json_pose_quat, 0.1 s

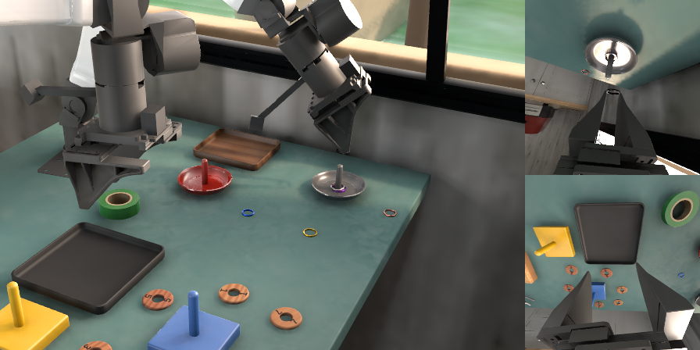R 276 -6 128, 4 -5 -100, -5 100 -5, 75. L 526 322 82, 63 11 -77, -18 98 0, 21. Camera 699 -675 563, -26 84 -48, 95 30 2
{"right": {"position": [0.276, -0.006, 0.128], "rotation": [0.019, -0.026, 0.999, -0.024], "gripper": 0.075}, "left": {"position": [0.526, 0.322, 0.082], "rotation": [0.338, -0.084, 0.937, 0.031], "gripper": 0.021}}

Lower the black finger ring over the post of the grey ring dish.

{"left": {"position": [0.524, 0.311, 0.078], "rotation": [0.341, -0.030, 0.940, 0.013], "gripper": 0.018}}
